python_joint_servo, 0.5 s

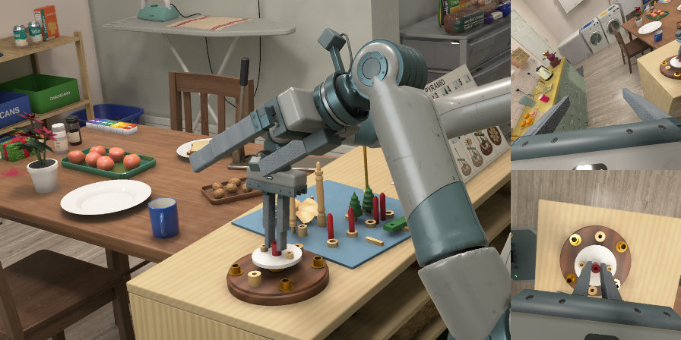R joints 67 7 -61 68 -118 96 -27, 709 18 90, 3 13 -99, 98 -18 0, 20. L joints -9 74 65 129 -98 91 0, 460 554 491, 86 1 -52, -21 -91 -36, 128. Torso joints 746. Base. Camera -105 1473 876, 47 -81 -35, -88 -47 -9
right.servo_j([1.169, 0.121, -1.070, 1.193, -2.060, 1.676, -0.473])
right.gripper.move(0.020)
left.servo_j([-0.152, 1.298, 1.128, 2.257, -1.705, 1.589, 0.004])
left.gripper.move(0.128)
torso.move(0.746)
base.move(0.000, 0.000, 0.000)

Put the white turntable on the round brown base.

right.servo_j([1.160, 0.120, -1.075, 1.188, -2.062, 1.658, -0.486])
right.gripper.move(0.000)
left.servo_j([-0.152, 1.297, 1.128, 2.256, -1.705, 1.589, 0.003])
